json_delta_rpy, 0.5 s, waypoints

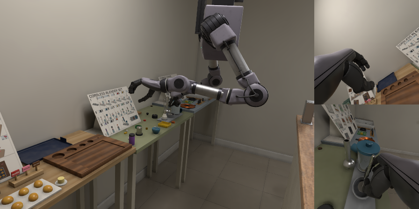R 261 -555 877, 37 -18 -91, -59 -81 -8, 0, tips 15 37 108, 21 51 109, 5 45 63, -12 43 56, -28 39 51. L 370 281 1144, 67 -2 -74, -72 22 -66, 40, tips 15 -19 124, 23 -74 125, 5 -75 125, -13 -75 122, -34 -75 109. Base. Camera 132 1338 1393, 13 -96 -26, -99 -14 6

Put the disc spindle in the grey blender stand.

{"right": {"position": {"x": 0.2, "y": -0.1, "z": -5.5}, "thumb": {"thumb_x": 4.0, "thumb_y": 13.0, "thumb_z": -7.0}, "index": {"index_x": -1.0, "index_y": -12.0, "index_z": -8.4}, "middle": {"middle_x": 0.0, "middle_y": -0.3, "middle_z": 0.5}, "ring": {"ring_x": 0.2, "ring_y": 0.1, "ring_z": 0.0}, "little": {"little_x": 0.0, "little_y": 1.0, "little_z": 0.0}}, "left": {"thumb": {"thumb_x": 0.1, "thumb_y": 0.1, "thumb_z": 0.0}, "index": {"index_x": -0.2, "index_y": 0.4, "index_z": 0.0}, "middle": {"middle_x": 0.0, "middle_y": 0.6, "middle_z": 0.0}, "ring": {"ring_x": -0.3, "ring_y": -0.4, "ring_z": 0.0}, "little": {"little_x": -0.1, "little_y": -0.2, "little_z": 0.0}}, "base": {"forward": 0.0, "left": -0.1, "turn_left": 0.0}}
